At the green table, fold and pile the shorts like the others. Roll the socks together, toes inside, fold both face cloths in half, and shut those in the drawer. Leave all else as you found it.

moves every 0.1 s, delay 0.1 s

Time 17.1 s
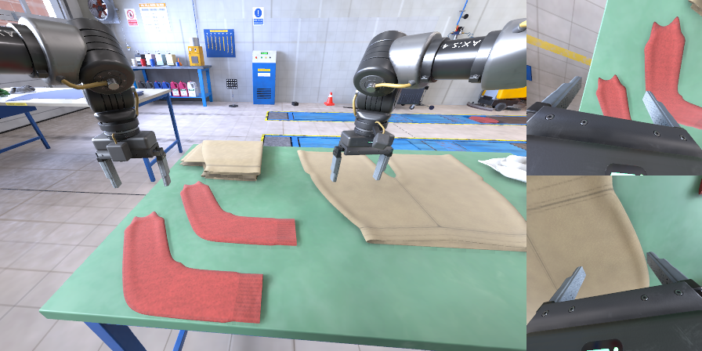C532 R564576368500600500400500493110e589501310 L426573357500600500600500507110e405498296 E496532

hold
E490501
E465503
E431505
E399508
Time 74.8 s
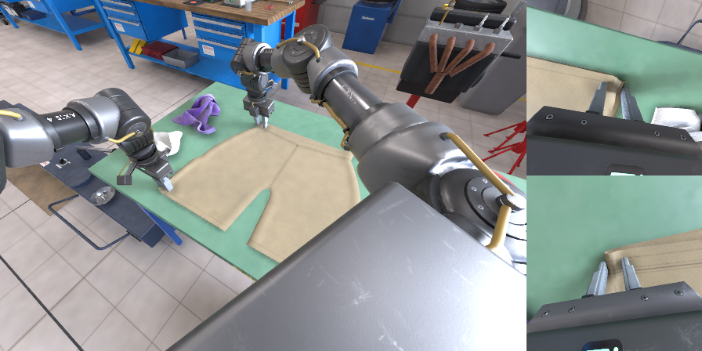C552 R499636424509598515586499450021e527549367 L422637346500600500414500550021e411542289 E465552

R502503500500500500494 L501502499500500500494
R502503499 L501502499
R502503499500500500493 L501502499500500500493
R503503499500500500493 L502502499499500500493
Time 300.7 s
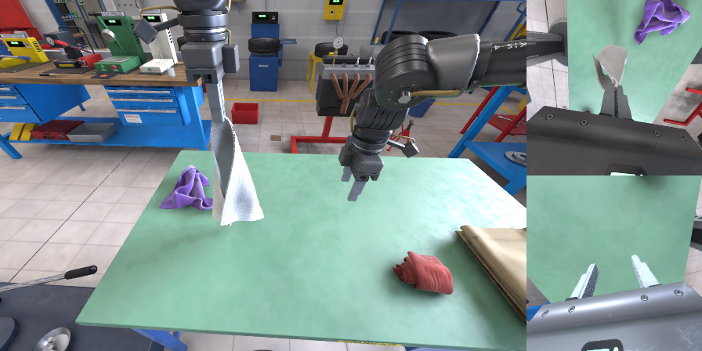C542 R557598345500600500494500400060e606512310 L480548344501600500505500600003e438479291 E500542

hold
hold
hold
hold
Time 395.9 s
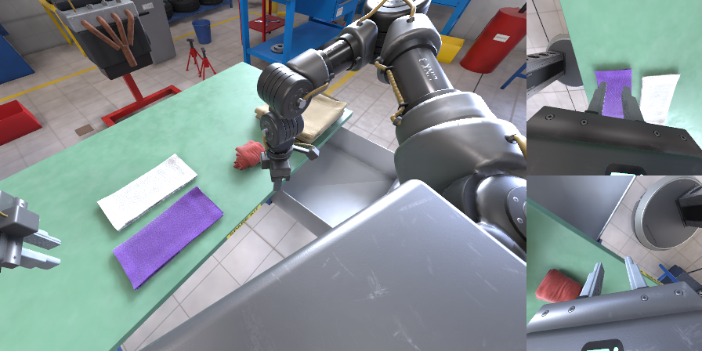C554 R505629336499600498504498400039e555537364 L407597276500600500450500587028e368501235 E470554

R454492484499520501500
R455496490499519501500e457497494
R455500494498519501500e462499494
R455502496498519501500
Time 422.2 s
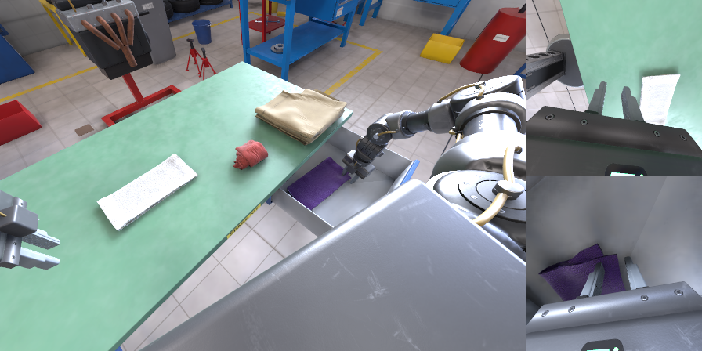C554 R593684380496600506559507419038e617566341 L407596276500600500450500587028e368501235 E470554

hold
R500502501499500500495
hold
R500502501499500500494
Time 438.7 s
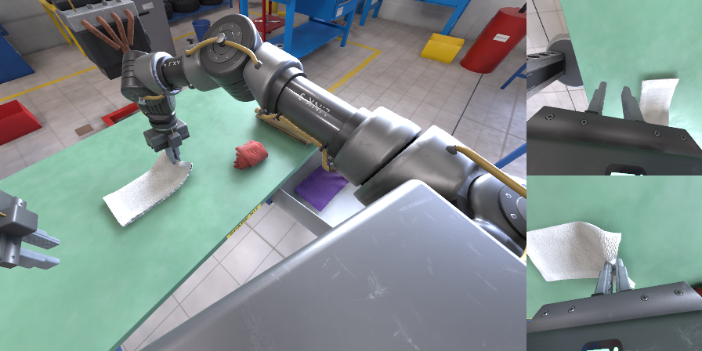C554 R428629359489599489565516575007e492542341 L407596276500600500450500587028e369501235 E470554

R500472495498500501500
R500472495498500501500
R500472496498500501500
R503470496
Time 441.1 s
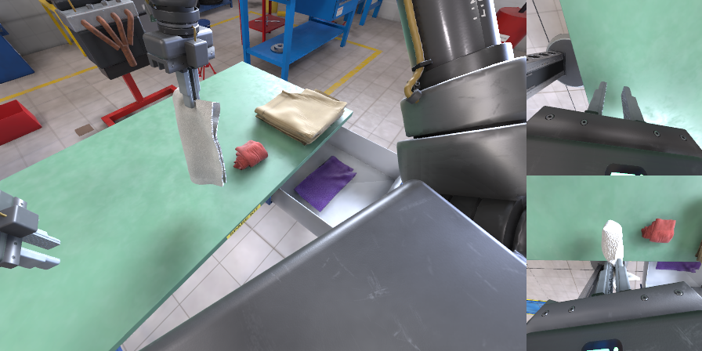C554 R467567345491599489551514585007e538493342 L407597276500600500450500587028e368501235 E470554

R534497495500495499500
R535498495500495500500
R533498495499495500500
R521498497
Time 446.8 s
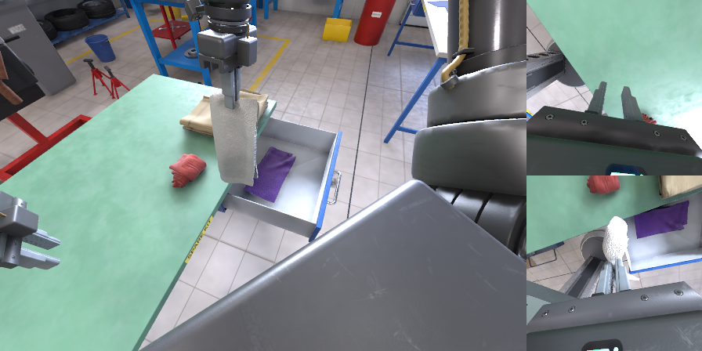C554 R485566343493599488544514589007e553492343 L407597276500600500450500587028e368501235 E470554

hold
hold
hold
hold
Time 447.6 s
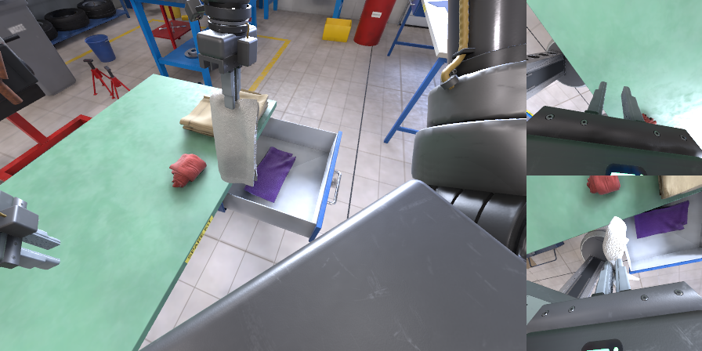C554 R485566343493599488544514589007e553492343 L407597276500600500450500587028e368501235 E470554

hold
hold
hold
hold
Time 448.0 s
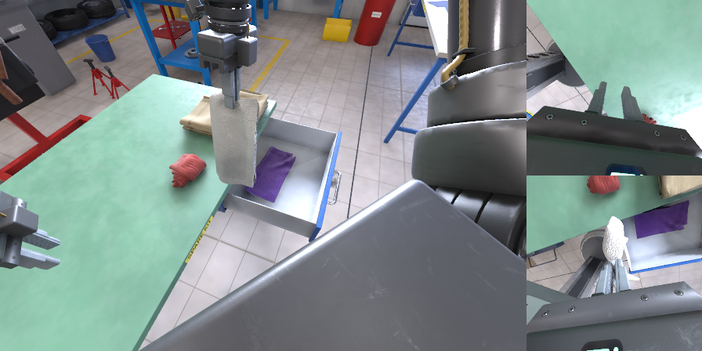C554 R485566343493599488544514589007e553492343 L407597276500600500450500587028e368501235 E470554

hold
R513504504499499500500
R526508508499497500500
R534510511498496500500
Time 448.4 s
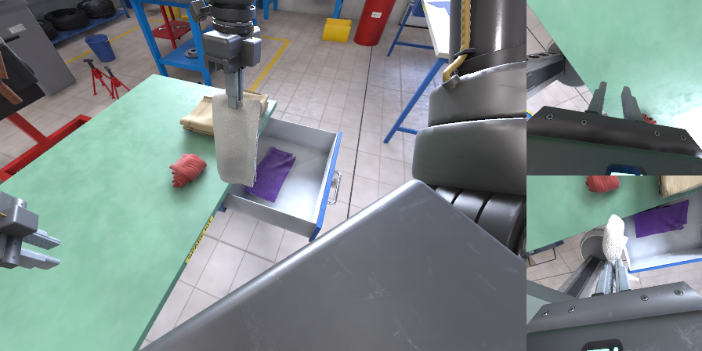C554 R490567344493599487542514590007e558493345 L407597276500600500450500587028e369501235 E470554

R535510511498496500500
R534510511498496500500
R532510509498496500500
R527513504
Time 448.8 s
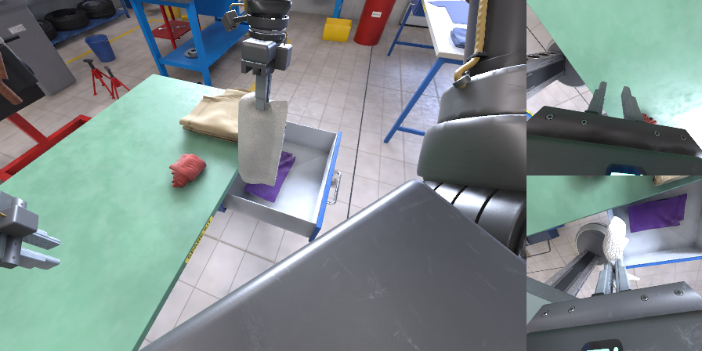C554 R503572349493599484536517592007e570498346 L407597276500600500450500587028e368501235 E470554

R524517500498499500500
R522519497497500501500e522512502
R521519496497500501500e522513502
R521519496498500501500
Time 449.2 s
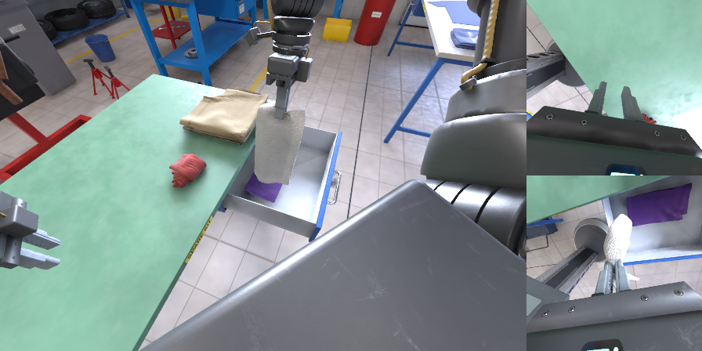C554 R513579348492598481535520591007e580503347 L407597276500600500450500587028e368501235 E470554

R521519496498500501500
R522519496497500501500
R521519496
R517519495
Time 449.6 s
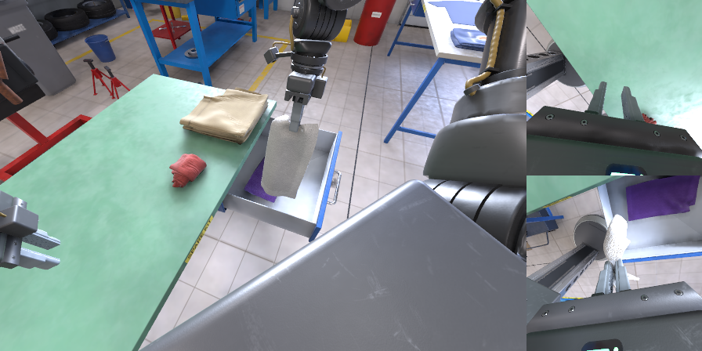C554 R522587347491597478535523591007e589510348 L407597276500600500450500587028e368501235 E470554

R512520493
R510521491
R510521491
R510520491e508509500
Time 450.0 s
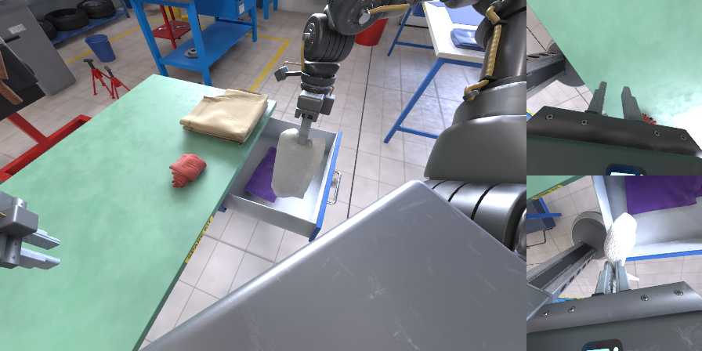C554 R527596344491597478535523591007e593516349 L407597276500600500450500587028e368501235 E470554

R510520491500500500500e507508500
R510520491e507511501
R509519491500500500500
R506512494
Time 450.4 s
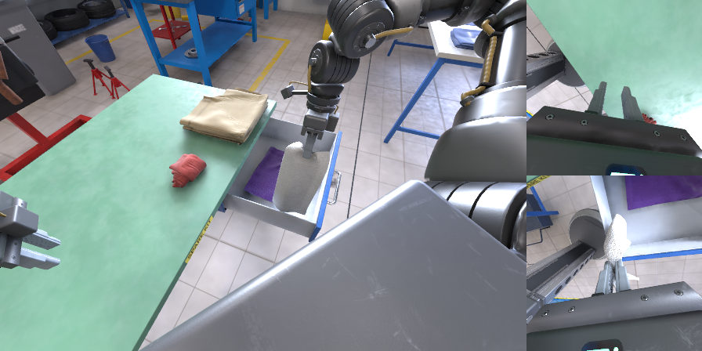C554 R530604340492597479535523591007e596520350 L407597276500600500450500587028e368501235 E470554

R503505498
R501500500500500500500
hold
hold
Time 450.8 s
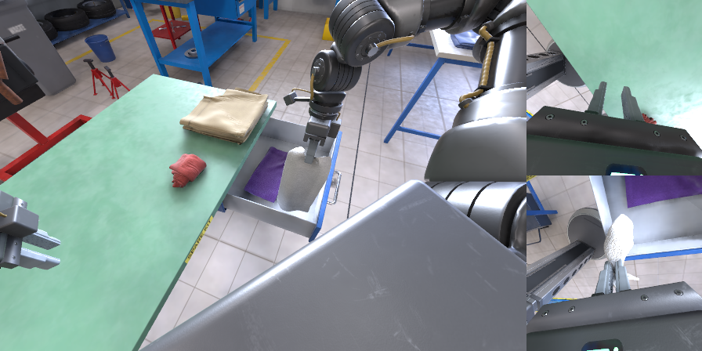C554 R531606339492597479535523591007e597521350 L407597276500600500450500587028e368501235 E470554

hold
R499500500
hold
hold
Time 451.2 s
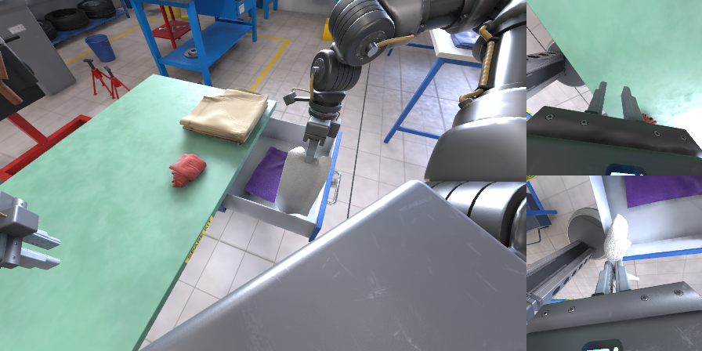C554 R531606339492597479535523591007e596521350 L407597276500600500450500587028e368501235 E470554

hold
hold
hold
hold
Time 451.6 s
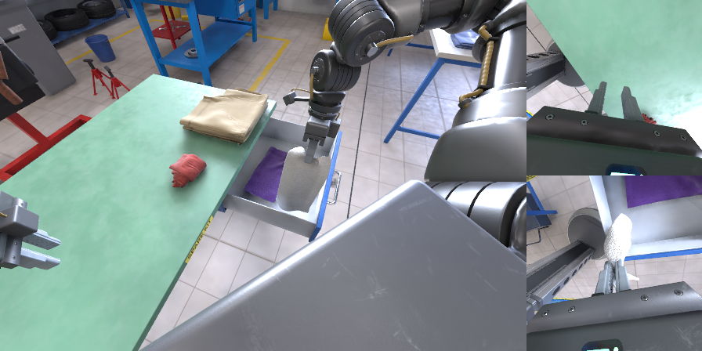C554 R531606339492597479535523591007e596521350 L407597276500600500450500587028e368501235 E470554

hold
hold
hold
hold
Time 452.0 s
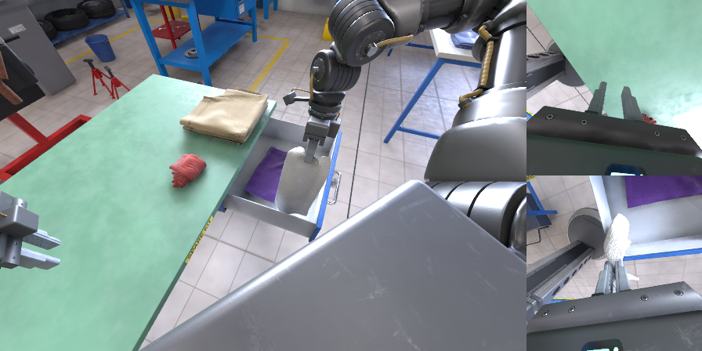C554 R531606339492597479535523591007e596521350 L407597276500600500450500587028e368501235 E470554

hold
hold
hold
hold
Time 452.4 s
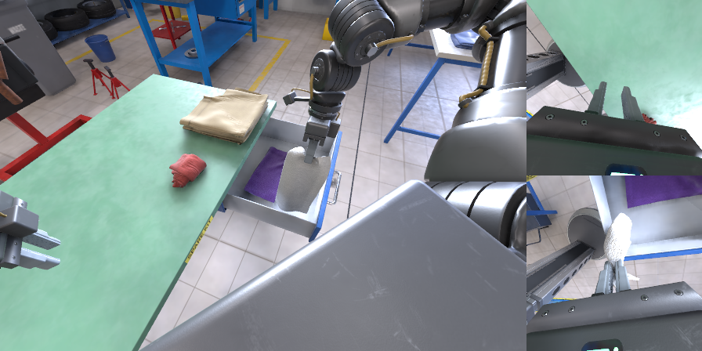C554 R531606339492597479535523591007e596521350 L407597276500600500450500587028e368501235 E470554

hold
hold
hold
hold
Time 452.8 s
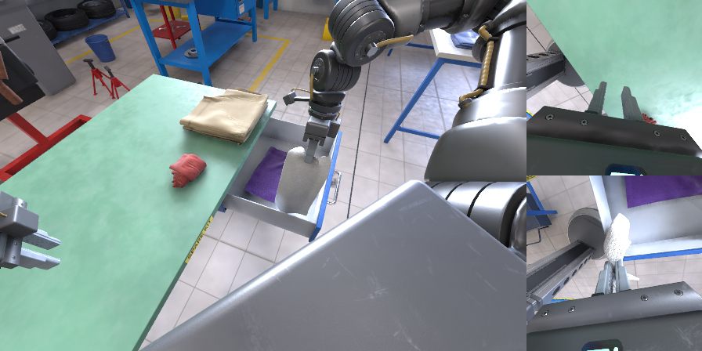C554 R531606339492597479535523591007e596521350 L407597276500600500450500587028e368501235 E470554

hold
hold
hold
hold
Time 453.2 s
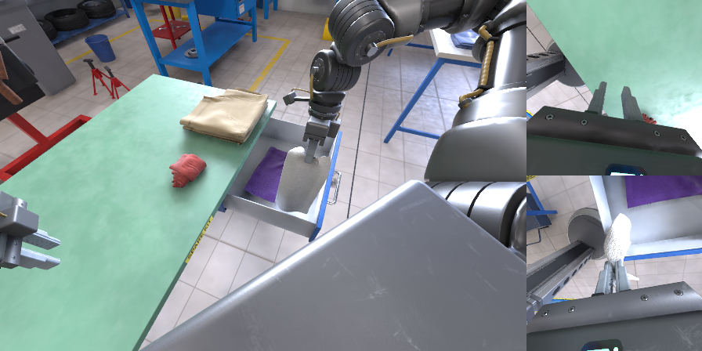C554 R531606339492597479535523591007e596521350 L407597276500600500450500587028e368501235 E470554

hold
hold
hold
hold
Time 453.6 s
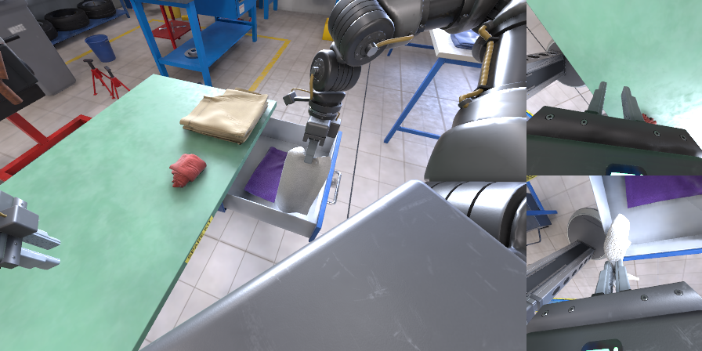C554 R531606339492597479535523591007e596521350 L407597276500600500450500587028e368501235 E470554

R498507497500500500500
R496514494501500500500
R495519492
R496518493501500500500
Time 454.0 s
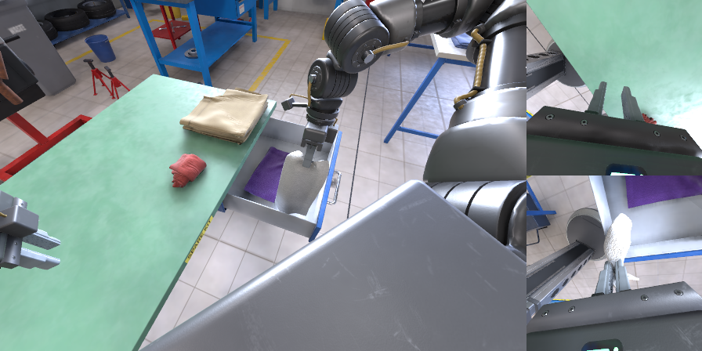C554 R530610338492598480535522591007e595522351 L407597276500600500450500587028e368501235 E470554

R499517499
R502515505
R504514508
R504515510e503517503
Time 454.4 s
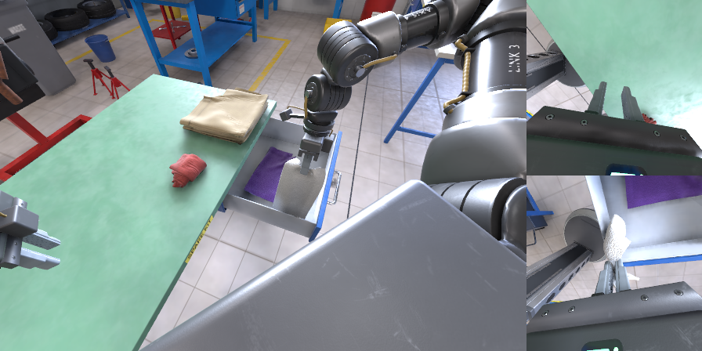C554 R530617339492598481535521591007e593527354 L407597276500600500450500587028e368501235 E470554

R505516513499500500500e504518503
R507517517e505517502
R508517520499500500500e505513501
R508517521499500501500e504511500
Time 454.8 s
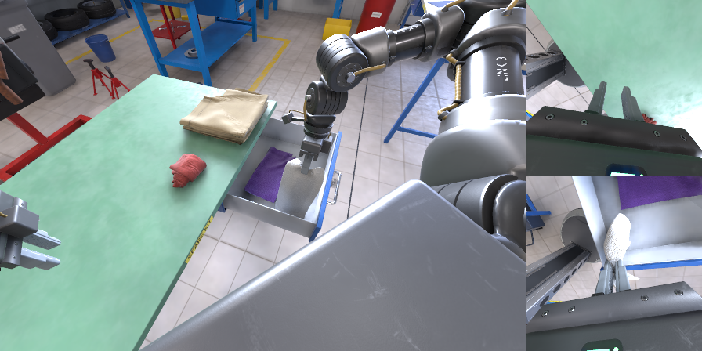C554 R533625345492598479535522591007e595534355 L407597276500600500450500587028e368501235 E470554

R509521523
R510525525499500501500e504518501
R510528527e500522503
R510529527499500500500e499521504
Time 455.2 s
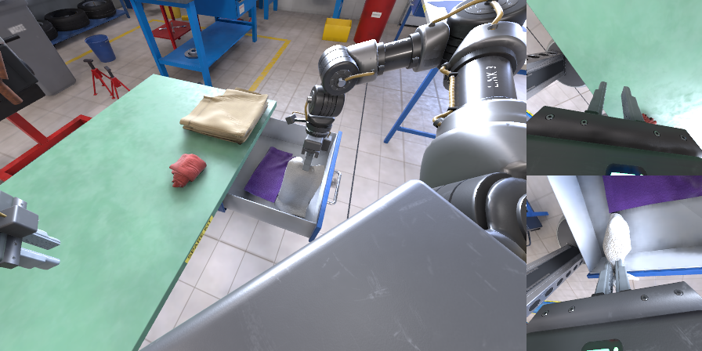C554 R536634356491597478535524591007e596541355 L407596276500600500450500587028e368501235 E470554

R511530527499500500500
R510532527498500501500
R510532527498500501500e493522505
R510532526498500501500
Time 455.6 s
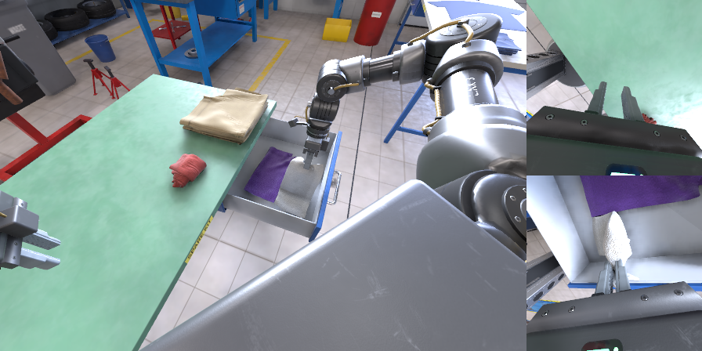C554 R541647367491596475534527590007e593549357 L407597276500600500450500587028e368501235 E470554

R509529523498500501500
R508524520
R507521518499500501500
R506521517499500501500
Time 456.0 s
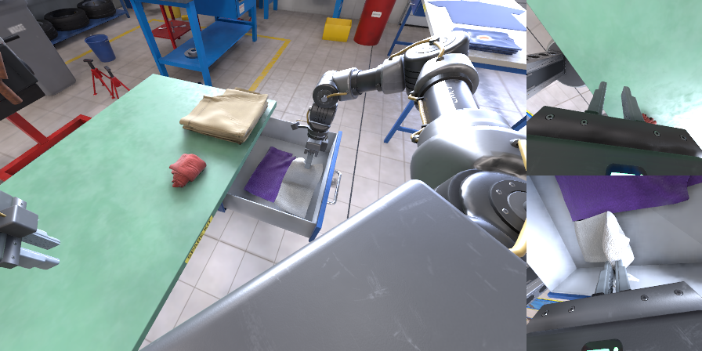C554 R544658376490596473534529589007e588555359 L407596276500600500450500587028e368501235 E470554

R507521517498500501500
R507521518
R507520518499500501500
R506520518498500501500
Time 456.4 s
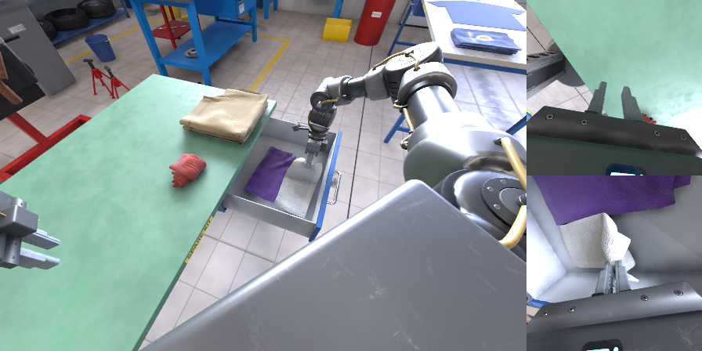C554 R547667383489595471534532589007e582561361 L407596276500600500450500587028e368501235 E470554

R507519518e478523504
R506518517498500500500
R505511510
R501504504
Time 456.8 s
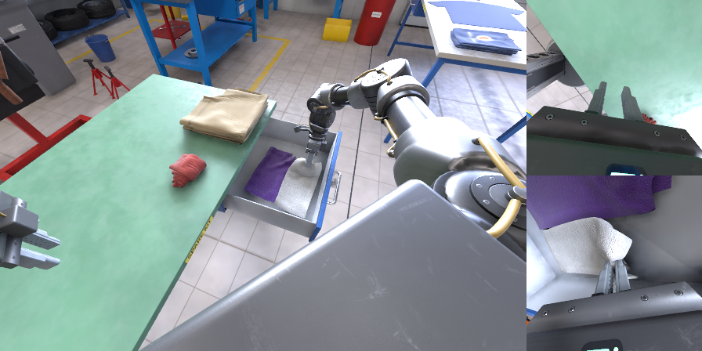C554 R549674389488594468534534588007e572570362 L407597276500600500450500587028e368501235 E470554

hold
hold
hold
hold
R501501500
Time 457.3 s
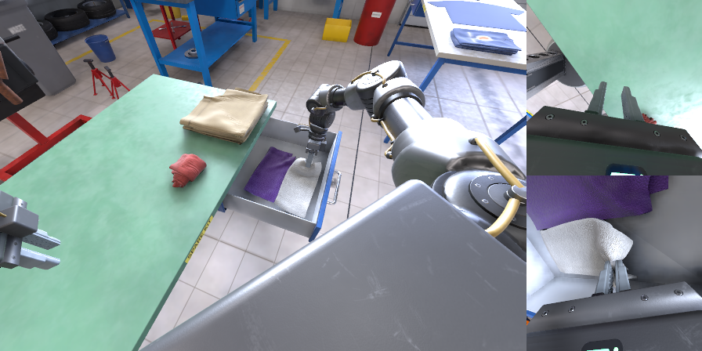C554 R549674390488594468534534588007e572570362 L407597276500600500450500587028e368501235 E470554

R502506502499500501500
R503511504498500501500
R503515506497500501500
R503514506497500501505
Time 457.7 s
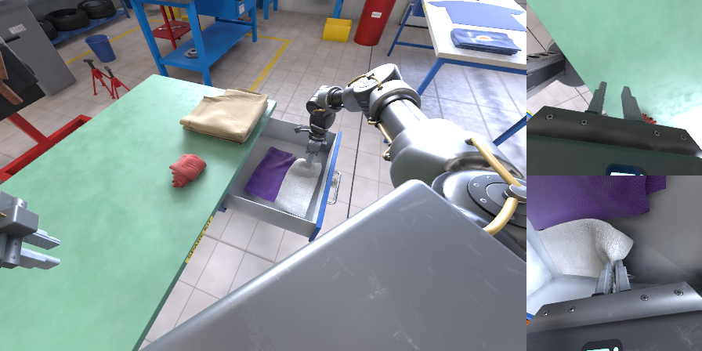C554 R550677391487593467533536587007e567574362 L407597276500600500450500587028e368501235 E470554

R503509504
R502503503500500500512
R501500502
R501499502500500500512
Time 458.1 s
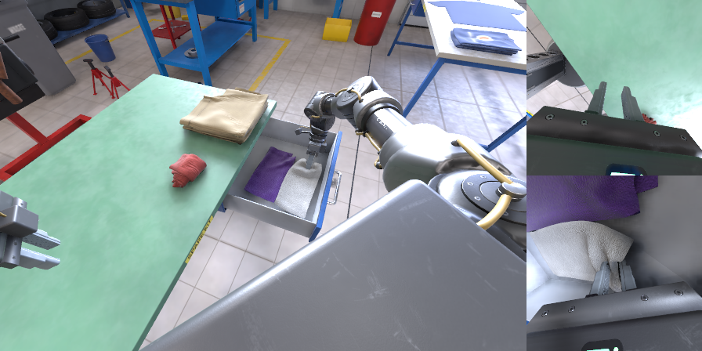C554 R551680393487593465533537587024e563578362 L407597276500600500450500587028e368501235 E470554

R501499503
R501499504500500500503
R502495505502500499500
R503491507504500499503
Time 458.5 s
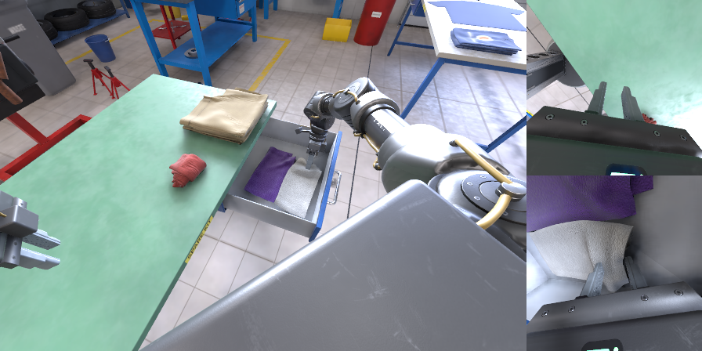C554 R552680394487593465533537587039e562578362 L407597276500600500450500587028e368501235 E470554

R503488508505500499500
R503487507505500498506
R500479503505500498500
R496471497505500498506
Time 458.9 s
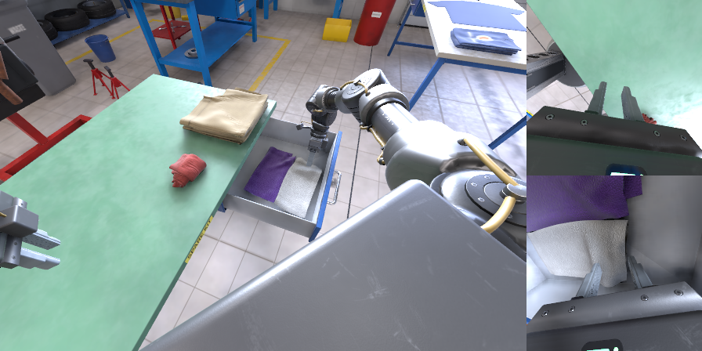C554 R553675397489595472534530589048e569570363 L407597276500600500450500587028e368501235 E470554

R495465494506500498500
R495464494506500498506
R495465494506500498500
R494467493505501497506
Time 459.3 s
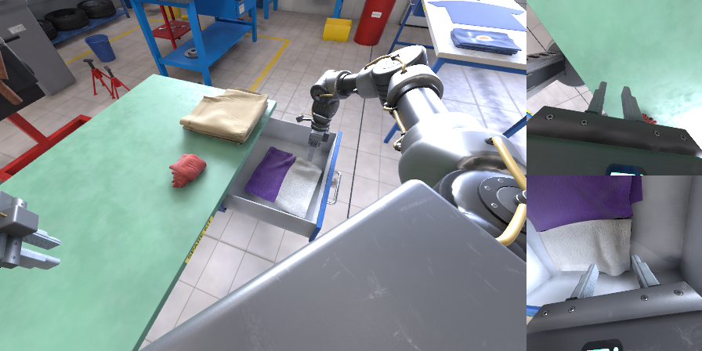C554 R551661395492598480535522591060e582558362 L407597276500600500450500587028e368501235 E470554

R489470487505503497500
R483473481504506497507
R481476477504508498500
R480476477504508498507
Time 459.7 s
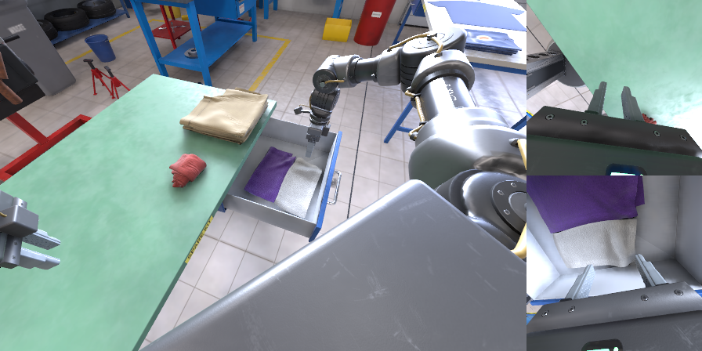C554 R546649389495599488541513590073e589551359 L407597276500600500450500587028e368501235 E470554

R481476477503508497500
R481477479503507497500
R488486486502505498500
hold
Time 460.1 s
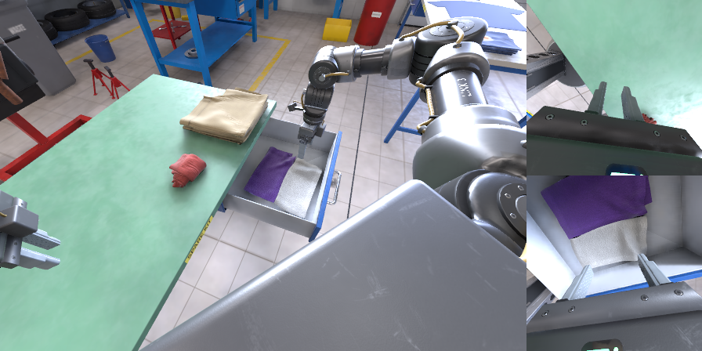C554 R538639380497600494551507586080e590547359 L407597276500600500450500587028e368501235 E470554

hold
hold
hold
R499503498500507500496
